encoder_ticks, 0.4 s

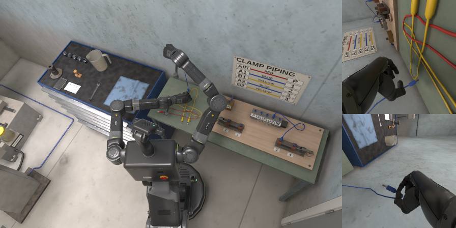R joints 134 33 -79 73 92 -73 -40, 585 -155 474, 72 -25 -64, 33 94 0, 0, tips 18 39 107, 19 52 109, 7 45 62, -10 44 56, -22 42 51. L joints 94 10 -100 93 32 -30 -9, 544 -177 59, 83 -23 -50, 29 96 4, 11, tips 17 -29 106, 18 -65 107, 6 -44 74, -10 -40 66, -22 -40 59. Torso joints 233. Base. Camera -414 -349 1594, 46 16 -87, 3 -99 -16
3572,2419,1147,2881,3097,1217,1592,0,18,39,107,19,52,109,7,45,62,-10,44,56,-22,42,51,3114,2160,916,3108,2414,1710,1945,11,17,-29,106,18,-65,107,6,-44,74,-10,-40,66,-22,-40,59,233,0,0,2048

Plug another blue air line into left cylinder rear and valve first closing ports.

3572,2420,1146,2882,3097,1217,1592,0,19,50,100,21,40,101,7,45,62,-10,43,56,-21,42,51,3137,2111,826,2933,2500,1901,1865,11,17,-28,106,18,-65,107,6,-44,74,-10,-41,66,-21,-40,59,234,0,0,2048
